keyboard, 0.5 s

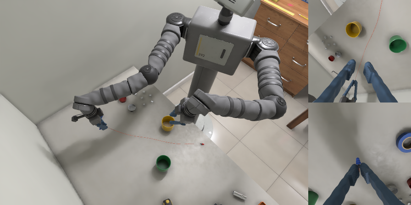R -265 1052 488, 20 98 -1, -41 9 91, 4. L 105 848 436, -30 93 22, -5 21 -98, 20. Camera 1163, 1 85 52, 100 -2 0

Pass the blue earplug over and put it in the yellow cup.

R> d36 r66 s20 k6 q27 l3 x4 L> a33 r15 s28 k2 e20 j17
